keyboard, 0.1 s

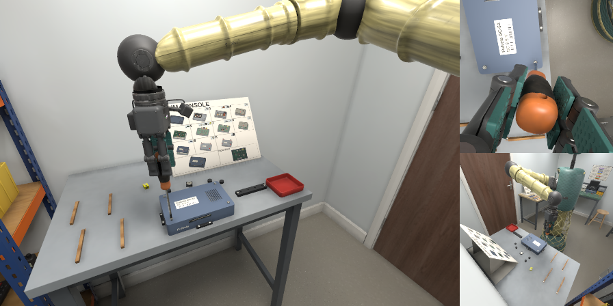R -161 251 444, 3 100 0, 5 0 -100, 31. Base. Camera 472, 0 44 90, 100 -1 0

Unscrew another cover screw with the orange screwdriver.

> r3 s1 e2 x9
